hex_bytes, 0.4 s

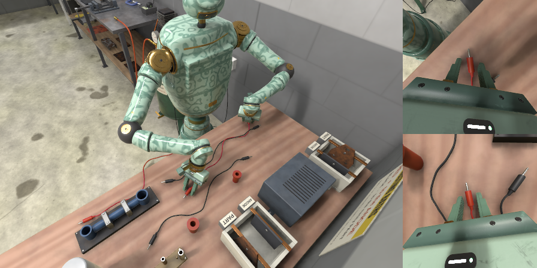R -49 826 401, -25 90 -36, -81 0 58, 30. L 264 826 820, 13 91 38, 95 0 -31, 39. Base. Camera 842, 0 76 66, 100 0 0

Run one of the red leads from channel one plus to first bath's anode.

8038028187EE7F57F7FFD8018068198017F7801FFF800800800
